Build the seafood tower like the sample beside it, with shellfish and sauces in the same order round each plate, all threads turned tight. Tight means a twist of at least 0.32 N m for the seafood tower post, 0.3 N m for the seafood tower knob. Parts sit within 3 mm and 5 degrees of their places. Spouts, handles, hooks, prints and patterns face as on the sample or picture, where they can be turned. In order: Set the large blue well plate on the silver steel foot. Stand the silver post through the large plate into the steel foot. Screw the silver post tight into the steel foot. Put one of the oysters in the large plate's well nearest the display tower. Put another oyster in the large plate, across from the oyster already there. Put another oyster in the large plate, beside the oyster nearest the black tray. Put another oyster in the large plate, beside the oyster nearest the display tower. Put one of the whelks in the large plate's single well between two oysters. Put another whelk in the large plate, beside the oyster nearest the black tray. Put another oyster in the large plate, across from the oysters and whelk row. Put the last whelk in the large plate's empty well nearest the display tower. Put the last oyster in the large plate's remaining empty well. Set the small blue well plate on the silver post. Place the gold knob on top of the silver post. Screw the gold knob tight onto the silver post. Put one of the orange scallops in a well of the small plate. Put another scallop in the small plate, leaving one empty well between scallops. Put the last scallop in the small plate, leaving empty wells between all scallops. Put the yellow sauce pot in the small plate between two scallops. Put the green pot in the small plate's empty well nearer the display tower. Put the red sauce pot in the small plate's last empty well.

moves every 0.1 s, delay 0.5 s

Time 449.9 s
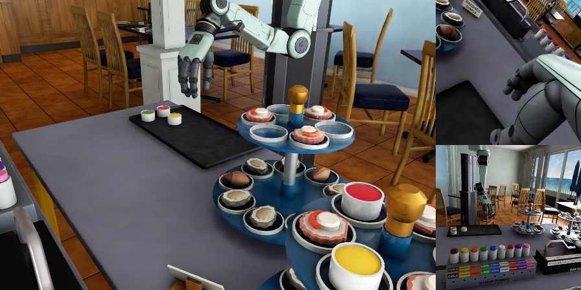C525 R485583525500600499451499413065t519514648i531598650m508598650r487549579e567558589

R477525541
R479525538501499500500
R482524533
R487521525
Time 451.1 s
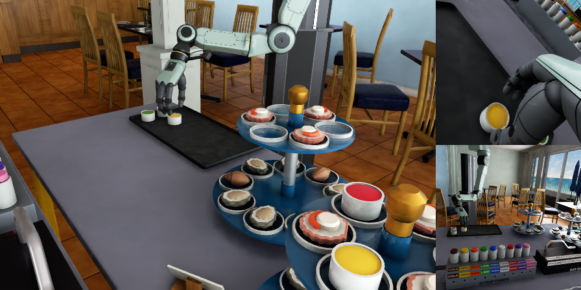C525 R461613569500600500452500412065t519514648i531598650m508598650r487549579e557556599

R501515500i500495500m500495500
R500517500t500504500i500495500m500495500
R500515500t500504500i500495500m500495500
R500510500i500495500m500495500
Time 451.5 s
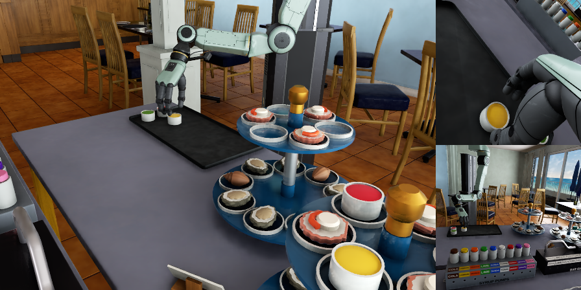C525 R461613569500600500452500412065t519514648i531598650m508598650r487549579e557556599

R500505500t500503500i500495500m500495500
Rt500504500i500495500m500495500
Rt500499500i500494500m500499500
Rt500503500i500499500m500499500
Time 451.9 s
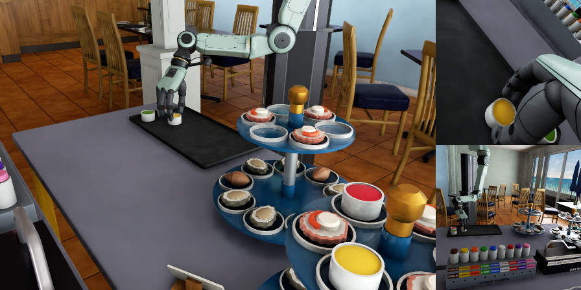C525 R461620569500600500452500412054t519520648i531593650m508593650r487549579e557556599

Rt501508499i499498499m500497499r500500498
Rt501513498i499497499m500495498r500500496
Ri499495499
Rt501512498i500493499m500493498r500500497
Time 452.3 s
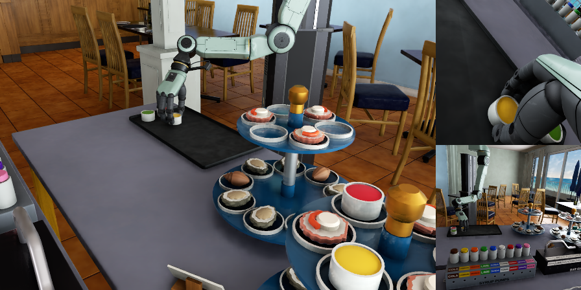C525 R461622569500600500452500412046t519522649i531587650m508587650r487549579e557556599

Rr500500497
Rr500500497
Ri499494499r500500497
Rr500501497
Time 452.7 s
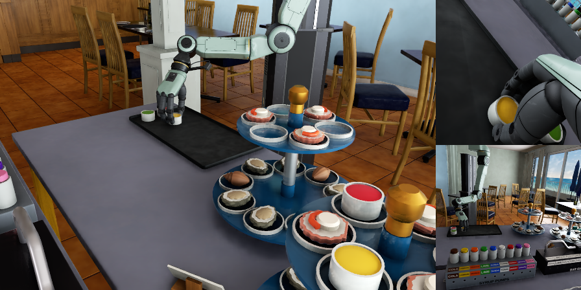C525 R461622569500600500452500412045t519523649i531586650m508587650r487549578e557556599

R500498500
R500493500r500501497
R501486498
R505479489m500494499r500501498
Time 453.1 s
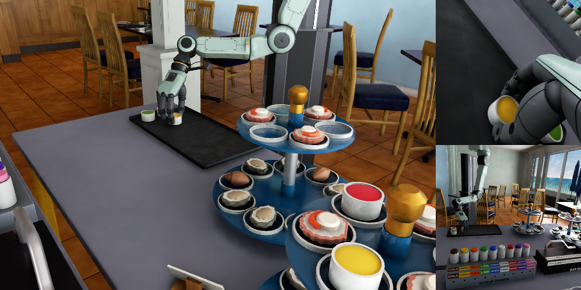C525 R461623569500600500452500412044t520523648i531586650m508586650r487549573e557556599

R510475478
R514474468500499500500
R517474462500498500500
R518475458
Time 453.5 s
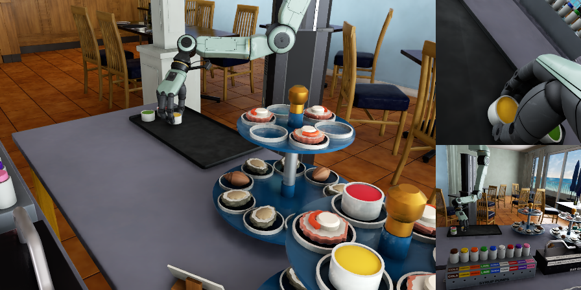C525 R461622569500600500452500412044t520523648i531586650m508586650r487550570e557556599

R518476457
R518477457499498500500
R519478458
R519478457499498499500
